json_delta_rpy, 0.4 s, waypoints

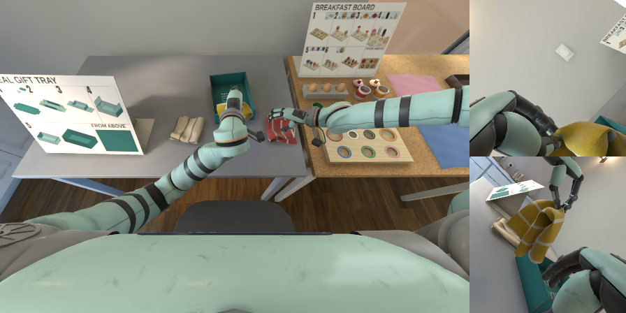R 459 -160 922, 20 36 -91, 46 79 41, 47, tips 13 9 105, 18 69 106, 3 69 106. L 474 -5 1017, 64 1 -77, -77 -1 -64, 0, tips 13 -36 103, 18 -47 105, 3 -46 104. Base. Head 0 60. Camera 95 -1 1403, 43 0 -90, 0 -100 0

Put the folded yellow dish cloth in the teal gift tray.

{"right": {"position": {"x": 0.0, "y": -0.2, "z": 0.0}, "index": {"index_x": 0.0, "index_y": 0.2, "index_z": 0.0}, "middle": {"middle_x": 0.0, "middle_y": 0.2, "middle_z": 0.0}}, "left": {"position": {"x": 5.2, "y": -1.1, "z": 10.2}, "rotation": {"roll": 0.1, "pitch": -0.4, "yaw": 3.0}, "thumb": {"thumb_x": 3.7, "thumb_y": -27.8, "thumb_z": -16.0}, "index": {"index_x": -1.6, "index_y": 20.8, "index_z": -10.3}, "middle": {"middle_x": 1.5, "middle_y": 8.5, "middle_z": -4.3}}, "base": {"forward": 0.0, "left": -0.1, "turn_left": 0.0}}
